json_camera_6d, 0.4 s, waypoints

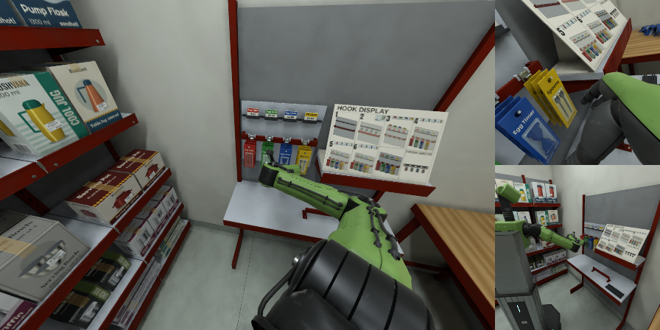R 184 15 770, 1 -5 100, 100 3 -1, 72, tips 15 -12 123, 16 105 124, 6 44 74, -10 40 66. Base. Head -44 38. Camera 833, 0 -79 -62
{"arm": {"position": [0.184, 0.015, 0.770], "rotation": [0.033, -0.998, -0.047, 0.999, 0.034, -0.009], "gripper": 0.072, "thumb": [0.015, -0.012, 0.123], "index": [0.016, 0.105, 0.124], "middle": [0.006, 0.044, 0.074], "ring": [-0.010, 0.040, 0.066]}, "base": [0.000, 0.000, 0.000], "head": [-0.775, 0.664]}

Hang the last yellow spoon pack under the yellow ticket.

{"arm": {"position": [0.099, 0.037, 0.757], "rotation": [-0.017, -0.999, -0.038, 0.962, -0.027, 0.273], "gripper": 0.072, "thumb": [0.016, -0.013, 0.123], "index": [0.016, 0.105, 0.124], "middle": [0.006, 0.044, 0.074], "ring": [-0.010, 0.041, 0.065]}, "base": [0.000, 0.000, 0.000], "head": [-0.774, 0.665]}
